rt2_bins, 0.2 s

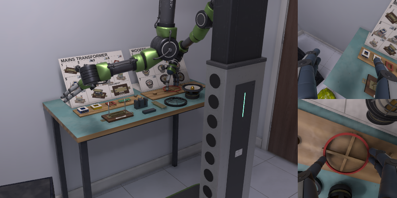R 540 -159 34, 0 0 -100, 42 -91 0, 105, tips 0 -62 145, 12 61 147, -12 61 147. L 346 559 192, 74 27 -61, 41 -90 10, 126, tips 0 75 145, 12 -74 147, -12 -74 147. Base. Camera -975 1011 659, 78 -51 -35, -55 -84 -1

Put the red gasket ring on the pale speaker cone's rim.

0 128 128 128 128 128 128 43 128 128 128 128 128 128 128 128 128 128 128 128 128 128 128 0 128 128 128 128 128 128 128 128 128 128 128 128
